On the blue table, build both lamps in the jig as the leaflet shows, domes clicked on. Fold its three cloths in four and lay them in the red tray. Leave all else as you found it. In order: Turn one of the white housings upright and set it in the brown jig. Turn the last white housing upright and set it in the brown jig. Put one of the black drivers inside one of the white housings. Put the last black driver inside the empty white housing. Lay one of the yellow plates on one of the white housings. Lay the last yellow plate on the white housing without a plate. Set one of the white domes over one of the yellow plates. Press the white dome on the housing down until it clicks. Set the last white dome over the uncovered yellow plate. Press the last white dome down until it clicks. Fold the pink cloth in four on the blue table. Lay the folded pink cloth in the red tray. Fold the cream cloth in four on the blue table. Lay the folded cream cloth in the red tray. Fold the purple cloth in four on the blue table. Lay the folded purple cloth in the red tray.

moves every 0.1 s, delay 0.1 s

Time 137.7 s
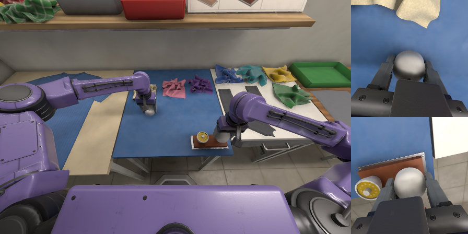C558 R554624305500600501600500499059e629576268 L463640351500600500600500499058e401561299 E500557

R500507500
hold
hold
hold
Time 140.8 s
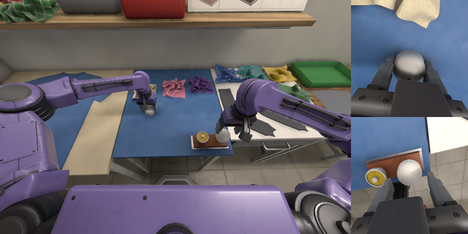C558 R554611304500600500600500499065e628572268 L463640351500600500600500499058e401560299 E500557

hold
R500500500500500500494
hold
R500500500500500500494
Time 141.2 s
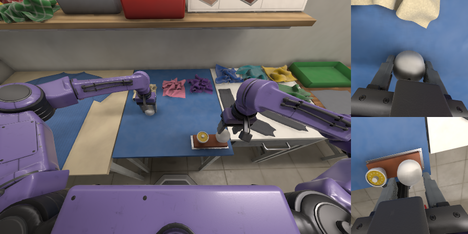C558 R554611304500600500600500499053e628572269 L463640351500600500600500499058e401560299 E500557

hold
R500500500500500500494
hold
R500500500500500500494
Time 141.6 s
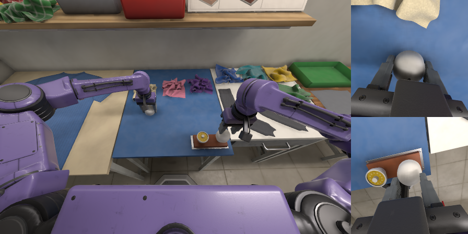C558 R554611304500600500600500499041e628572269 L463640351500600500600500499058e401560299 E500557

hold
R500500500500500500494
hold
R500500500500500500494
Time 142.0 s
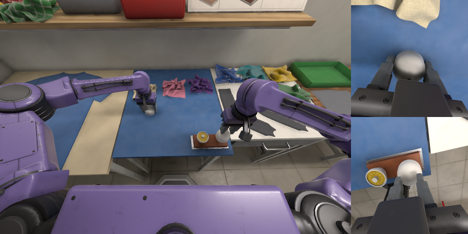C558 R554611304500600500600500499029e628572269 L463640351500600500600500499058e401560299 E500557

hold
R500500500500500500494
hold
R500500499500500500494
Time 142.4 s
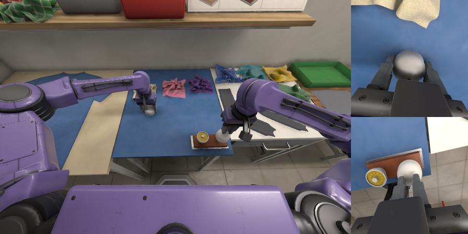C558 R554612304500600500600500499017e628572269 L463640351500600500600500499058e401560299 E500557

hold
R500500500500500500497
hold
R500500500500500500497
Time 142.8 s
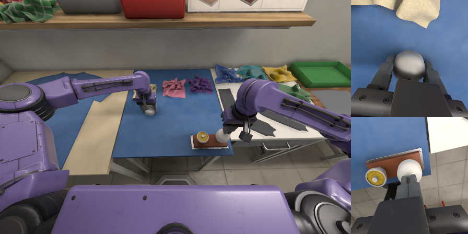C558 R554612304500600500600500499005e628572269 L463640351500600500600500499058e401560299 E500557

hold
hold
hold
R500502500
R500504500
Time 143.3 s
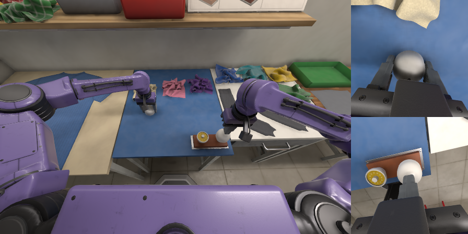C558 R554612304500600500600500499000e628572269 L463640351500600500600500499058e401560299 E500557

R500506500
R500506500
R500506500
R500505500
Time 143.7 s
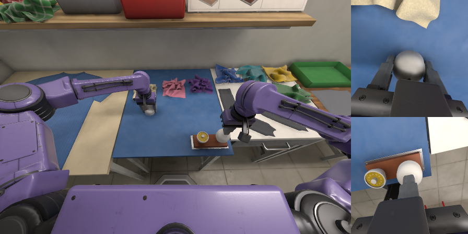C558 R554613304500600500600500499000e628572268 L463640351500600500600500499058e401560299 E500557

hold
L500500500
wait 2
R500505500
R500507500
R500508500
R500509500
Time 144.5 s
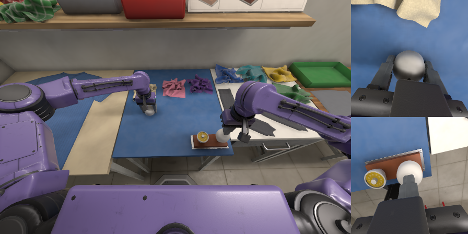C558 R554614305500600500600500499000e629572269 L463640351501600500600499499058e401560299 E500557

R501510500
R501509500e500507499
hold
hold
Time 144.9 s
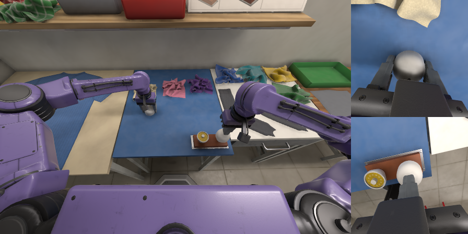C558 R554614305500600500600500499000e629573269 L463640351501600500600499499058e401560299 E500557

hold
R500510500
R500512500
R500513500
R501514500
hold
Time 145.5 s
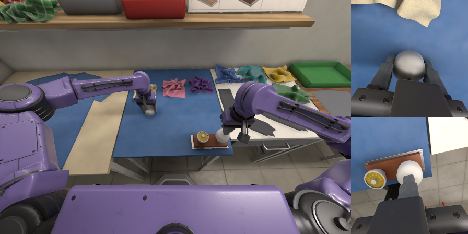C558 R554614305500600501600500499000e629574269 L463640351501600500600499499058e401560300 E500557

R501515500
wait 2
R501509500
R501503500
R501498501
R500495500499500500540
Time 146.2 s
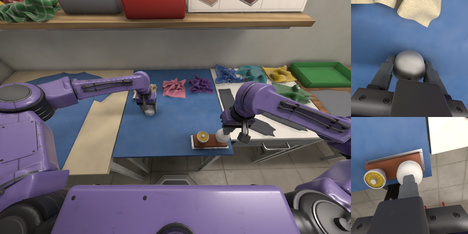C558 R554614305500600500600500499000e628573269 L463639351500600500600500499058e401560299 E500557

R500494500500500500540
R499496499500500500540
R500498500500500500540
R500500500500500500535
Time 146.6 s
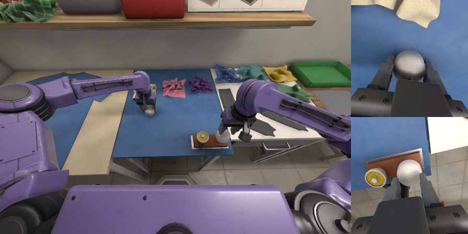C558 R554612304500600500600500499040e628572269 L463639351500600500600500499058e401560299 E500557

hold
hold
hold
R500512500
R500523500
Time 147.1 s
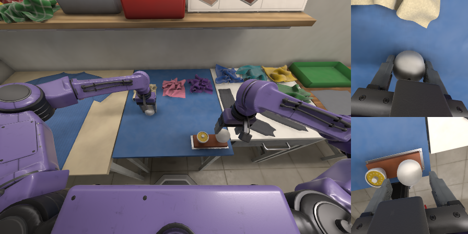C558 R554612304500600500600500499075e628573269 L463639350500600500600500499058e401560299 E500557

R500532500
R500531500
R500522499
hold
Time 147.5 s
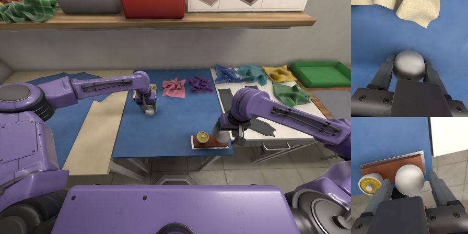C558 R554621304500600499600500499075e628575268 L463640350500600500600500499058e401560299 E500557

hold
hold
R500500500500500500496
hold
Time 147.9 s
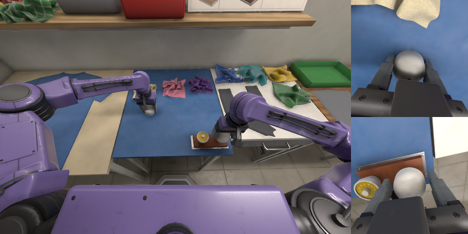C558 R554624304500600500600500499073e629576267 L463640350500600500600500499058e401560299 E500557

R500500500500500500496
hold
R500500500500500500496
hold
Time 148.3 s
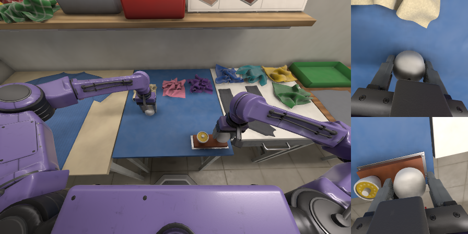C558 R554624304500600500600500499063e629576267 L463640350500600500600500499058e401560299 E500557

R500500500500500500496
hold
R500500500500500500496
hold
R500500500500500500496
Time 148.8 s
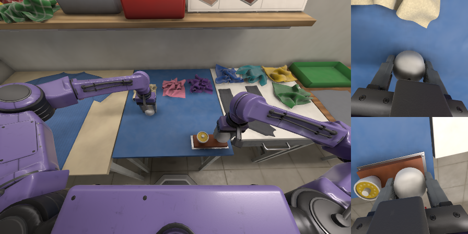C558 R554624304500600500600500499058e629576267 L463640350500600500600500499058e401560299 E500557

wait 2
R500499500
R500497500e500503500
R500495500
R499494500
R499494500
R500494500
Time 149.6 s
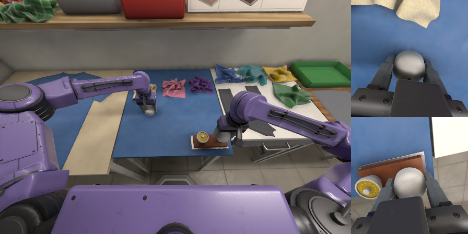C558 R554622304500600500600500499058e628576267 L463640350500600500600500499058e401560299 E500557

hold
hold
R500499500
hold
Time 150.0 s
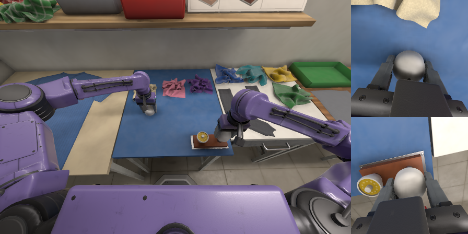C558 R554621304500600500600500499058e629576267 L463640350500600500600500499058e401560299 E500557

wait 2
R500502500
R500505500
R500507500
R500507500
R500506500
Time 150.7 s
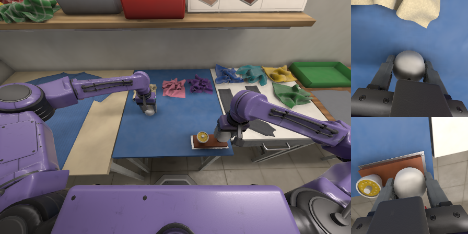C558 R554623304500600500600500499058e629576267 L463640350500600500600500499058e401560299 E500557

R500505500
hold
hold
hold
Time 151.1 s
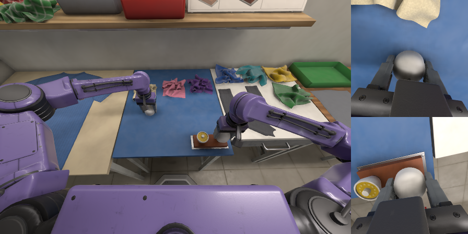C558 R554624304500600500600500499058e629577267 L463640350500600500600500499058e401560299 E500557

hold
R500501500500500500517
hold
R500500500
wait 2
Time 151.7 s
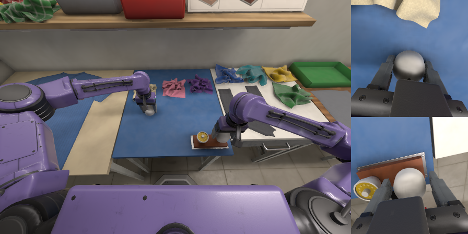C558 R554624304500600500600500499075e629577267 L463640350500600500600500499058e401560299 E500557

hold
hold
R500493500
R500485500
R499474501
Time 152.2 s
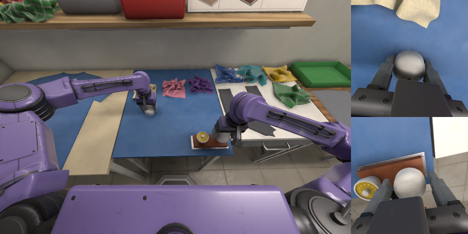C558 R554623304500600500600500499075e629576267 L463640350500600500600500499058e401560299 E500557

R499468504
R497471516501500500500
R496481529e488498522 L500499500
R494494543e485506528 L501493500
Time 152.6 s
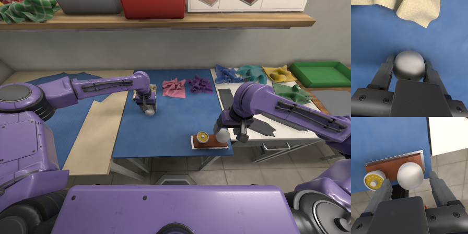C558 R553614306500600500600500499075e628573270 L463640350500600500600500499058e401560299 E500557

R493503551e480510532 L501485500500501501500
R491508555e479510532 L503474498
R489510556e475510533 L506467495
R487512555e473511532 L516467489
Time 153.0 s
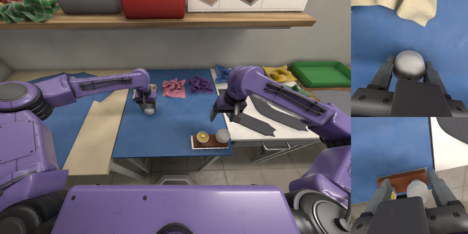C558 R550613325500600500600500498075e619576283 L463634350500600500600500498058e401557298 E500557

R485513554e469512532 L527472482
R483514553e468512530 L539480476
R482514553e465512529 L545484472
R482511554e463508528 L547486471500500500500
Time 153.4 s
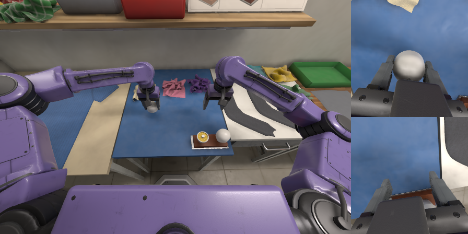C558 R546617341500600500600500499075e611579291 L471625345499600500600501498058e404552298 E500557

R483507555e460505527 L547486471
R483504555e456504526 L547486471
R483503554e453503524 L547486471
R484503550 L548487470
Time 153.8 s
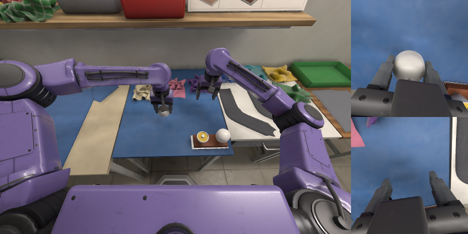C558 R540620360500600499600500498075e597581301 L488620335499600500600501498058e413546301 E500557

R486502545 L548487470e535488505
R489501535 L548489470e537490504
R492501526 L548492471e539492503
R496501515 L549496471e542494502
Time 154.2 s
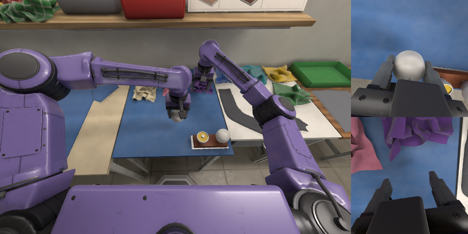C558 R534621377500600499600500499075e578580309 L507615323499600500600501498058e430541303 E500557

L549498472e543495500
L546500474e541497499
L540500477e537499497
L531500482e528500497
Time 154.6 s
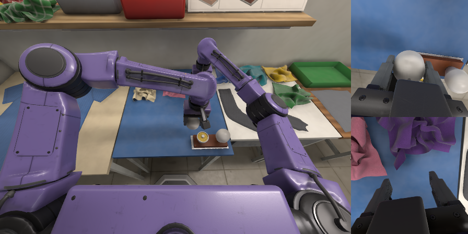C558 R533621380500600500600500499075e576579309 L523615314499600500600501498058e444540303 E500557

L522500487
L512500493
hold
L501500499
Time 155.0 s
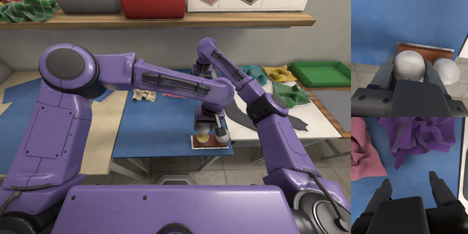C558 R533621380500600501600500499075e576579309 L531614310499600500600501498058e450539302 E500557

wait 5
L499500500
hold
hold
L500500500
hold
hold
L500501497
L500503493
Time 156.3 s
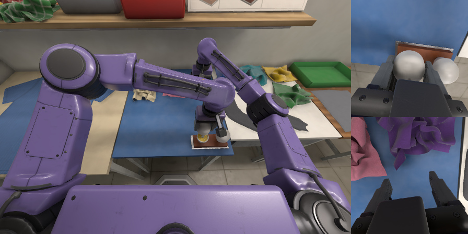C558 R533621380500600501600500498075e577579309 L531615309499600500600501498058e450539302 E500557

L501506488
L501508485
L502511486
L501513490500500499500e501506503
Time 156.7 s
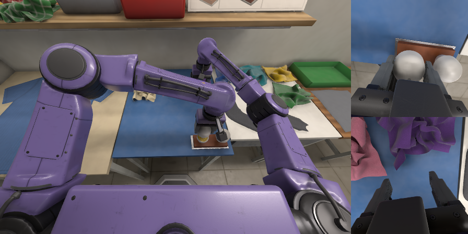C558 R533621380500600501600500498075e577579309 L531616306499600500600501498058e451539302 E500557

L501513495
L500511498
L500507500
hold
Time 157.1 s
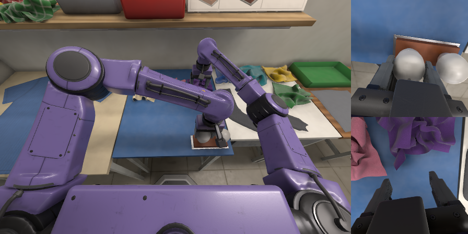C558 R533621380500600501600500499075e577579309 L531621303500600500600500498058e451541303 E500557

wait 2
L499500500
hold
L499501500
L499503500
